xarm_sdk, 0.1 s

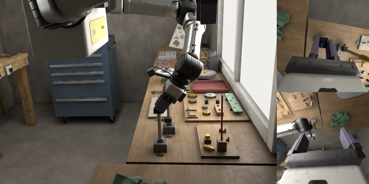R 424 -146 488, 0 0 -100, 0 -100 0, 94. L 287 -15 178, -58 2 -82, 3 100 0, 23. Camera 327 -931 555, -12 94 -33, 99 10 -7
right.set_servo_cartesian([424.3, -146.2, 488.0, -180.0, 0.0, -0.1])
right.set_gripper_position(850)
left.set_servo_cartesian([286.5, -15.4, 177.8, 179.8, -35.3, 178.3])
left.set_gripper_position(210)

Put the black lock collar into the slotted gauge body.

right.set_servo_cartesian([424.4, -146.0, 488.3, -180.0, 0.0, -0.1])
left.set_servo_cartesian([286.6, -15.3, 172.4, 179.8, -35.3, 178.3])
left.set_gripper_position(115)
